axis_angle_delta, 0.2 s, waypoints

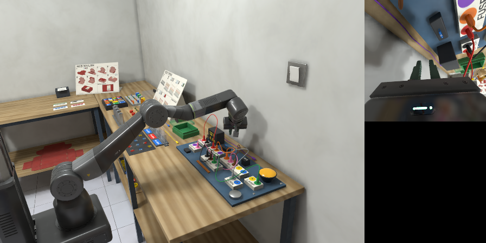R 868 -42 895, 33 51 -79, -84 55 0, 20. Base. Camera 52 -1012 1483, 44 81 -38, 87 -49 -6

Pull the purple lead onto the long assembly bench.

position: 1.7 2.7 -4.9; rotation: 0.84 -0.55 -0.04 5.4
base: 0.0 -0.1 0.0
